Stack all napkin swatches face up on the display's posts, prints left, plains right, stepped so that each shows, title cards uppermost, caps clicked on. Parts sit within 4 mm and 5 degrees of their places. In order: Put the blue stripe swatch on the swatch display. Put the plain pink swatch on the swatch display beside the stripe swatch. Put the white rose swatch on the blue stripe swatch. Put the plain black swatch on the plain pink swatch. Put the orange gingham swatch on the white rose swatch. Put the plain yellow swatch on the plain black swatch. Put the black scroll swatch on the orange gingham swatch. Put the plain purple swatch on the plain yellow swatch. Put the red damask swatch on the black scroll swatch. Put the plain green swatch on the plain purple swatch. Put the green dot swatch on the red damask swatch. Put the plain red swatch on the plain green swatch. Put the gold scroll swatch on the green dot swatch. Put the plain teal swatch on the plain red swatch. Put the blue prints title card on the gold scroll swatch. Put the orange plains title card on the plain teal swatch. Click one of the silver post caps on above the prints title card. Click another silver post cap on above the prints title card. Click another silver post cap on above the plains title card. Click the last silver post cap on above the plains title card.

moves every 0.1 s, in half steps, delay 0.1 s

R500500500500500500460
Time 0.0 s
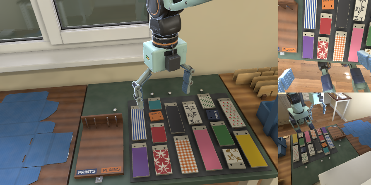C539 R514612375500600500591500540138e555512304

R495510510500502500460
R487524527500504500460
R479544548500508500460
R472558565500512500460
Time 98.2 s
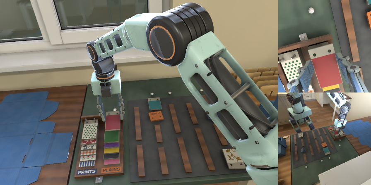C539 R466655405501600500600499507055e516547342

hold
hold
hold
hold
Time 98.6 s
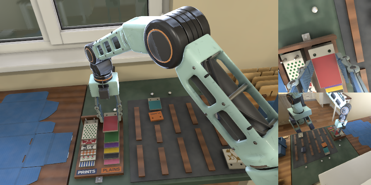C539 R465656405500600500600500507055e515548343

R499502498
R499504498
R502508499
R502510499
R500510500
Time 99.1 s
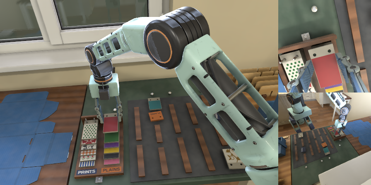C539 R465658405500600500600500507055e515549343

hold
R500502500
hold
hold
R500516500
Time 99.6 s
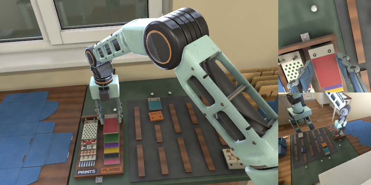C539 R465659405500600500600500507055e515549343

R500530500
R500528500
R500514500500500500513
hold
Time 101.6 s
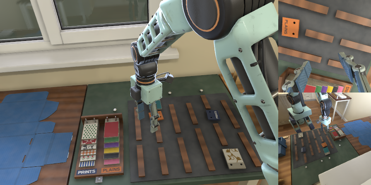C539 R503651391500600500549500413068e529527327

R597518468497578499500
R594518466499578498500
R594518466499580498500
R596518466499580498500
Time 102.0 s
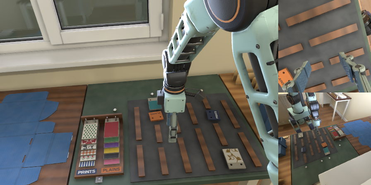C539 R525655383500600500490500400068e534523322

R594518466499580498500
R594518466499578498500
R596518466497580499500
R597518468497580499500
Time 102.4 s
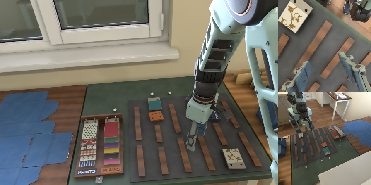C539 R546659375500600500435500424068e539520321

R597520468499578498500
R592520467499576498500
R587520469499572498500
R566520477499554498500
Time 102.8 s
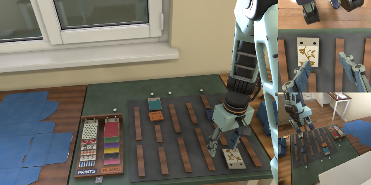C539 R567663368499600500403499476068e543520324

R544520486499536498500
R521514493499518498500
hold
hold
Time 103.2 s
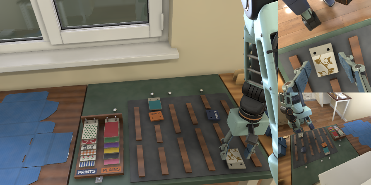C539 R575667365500600500400500499068e545522329

hold
R500500500
R500508500
R503524501
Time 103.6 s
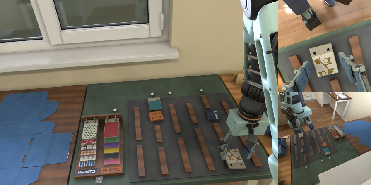C539 R575667365500600500400500499068e545522329

R505528503500502500500
R503518501
R500508500501500502478
hold
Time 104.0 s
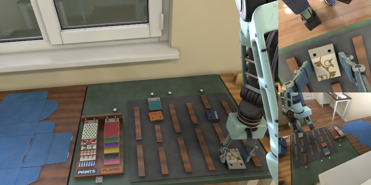C539 R575671365500600500400500499068e545525334

hold
hold
hold
hold
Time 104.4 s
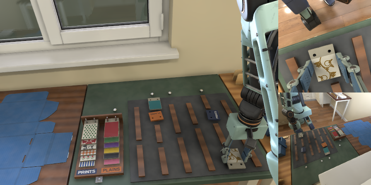C539 R575672365500600500400500499055e546525334

R500486500
R500462500
R482448503499488498500
R452446513499466498500
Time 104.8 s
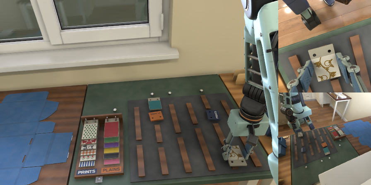C539 R575666365499600500400499498055e546523330

R425456521499448498500
R409476524500436500500
R401492527500432500500
R400496529500430500500
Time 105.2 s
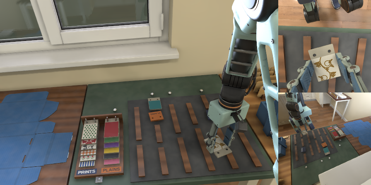C539 R558658370501600500409501458055e542519319

R398494530501430502500
R400494527499432503500
R401494527499432503500
R400494527501430502500
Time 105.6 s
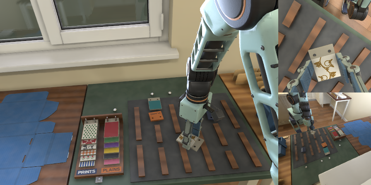C539 R536657377501600499443500418055e536521319

R400494527501430504500
R401494527501432502500
R402494528501432502500
R400494529501432502500
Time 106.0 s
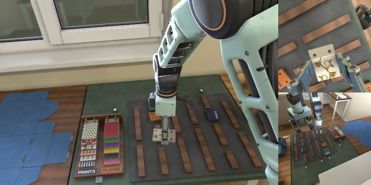C539 R514656383501600500493500400055e529524321

R400494529501430502500
R402494528501432502500
R402494528501432502500
R401494527501430502500
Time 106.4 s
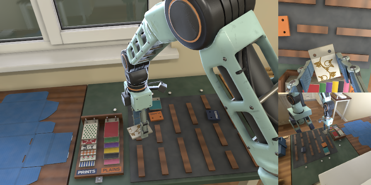C539 R492655389501600499545499411055e523530326

R401494527501430504500
R400494529501432504500
R403496530501432502500
R400496529501430502500
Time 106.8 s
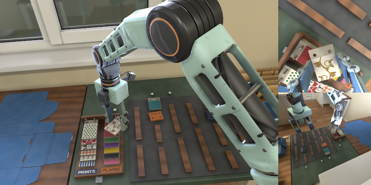C539 R470654396500600500585499447055e516539333

R404496528501434502500
R406498527501436502500
R422508524501446502500
R448520516503464503500
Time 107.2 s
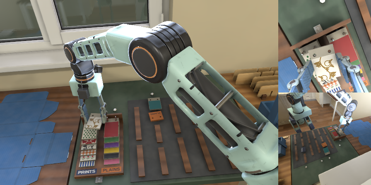C539 R449653402501600499600499494055e507555341

R473518508503480503500
R489508504
hold
hold
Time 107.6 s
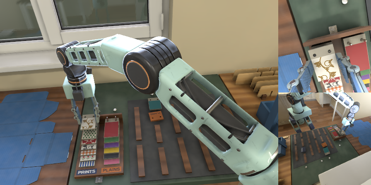C539 R443656403500600500600500508055e504563344

hold
hold
R500502500
R500506500
R500510500
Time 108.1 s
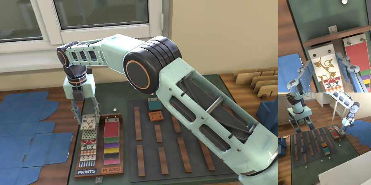C539 R443657403500600500600500507055e504563344

R500510500
R502508499
hold
R500500500
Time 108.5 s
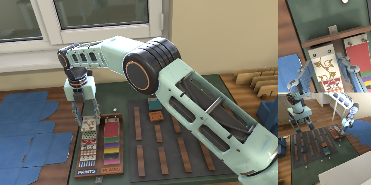C539 R444659403500600500600500507055e504564344

hold
hold
R500512500
R500522500
R500520500
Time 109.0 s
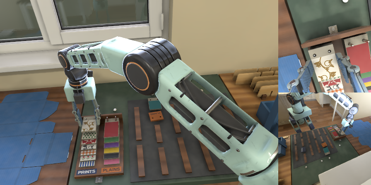C539 R444660403500600500600500507055e504564344

R500510500500500500513
R500504500
hold
hold
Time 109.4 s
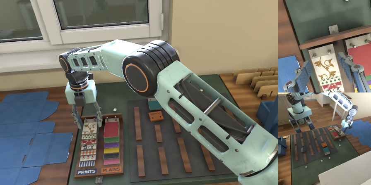C539 R444663403500600500600500508068e503565345

R500496500
R500474500
R503446501
R513420508
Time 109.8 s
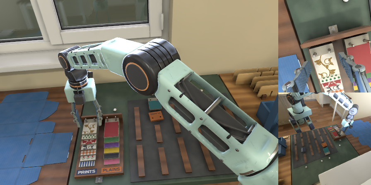C539 R444659403500600500600500508068e504564344

R529416518
R557452535
R580500548
R591526557
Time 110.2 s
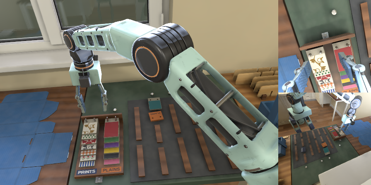C539 R453646409500600501600500507068e509556344

R591532557
R591532556
R591530556
R591530556
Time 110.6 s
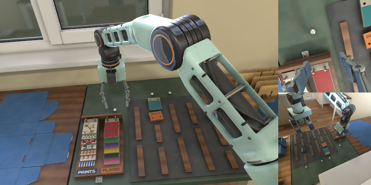C539 R473653421500600500600500508068e518555351

R591530556
R591532556500502500500
R591532556
R588530554
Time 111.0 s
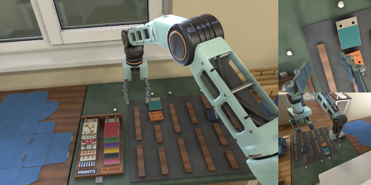C539 R493659433500600499600500507068e527557358

R581530550
R562530539
R539526524
R516514512
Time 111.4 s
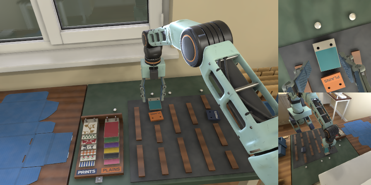C539 R509666443500600499600500507068e535563365

hold
hold
hold
hold
R498516501
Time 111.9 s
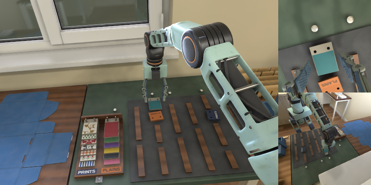C539 R510667444500600499600500507068e536565366

R499530503
R499528503
R500514500
R500504500
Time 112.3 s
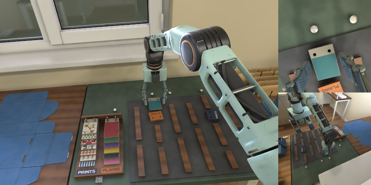C539 R510672444500600499600500507068e535568367

hold
R500500500500500500478
hold
hold
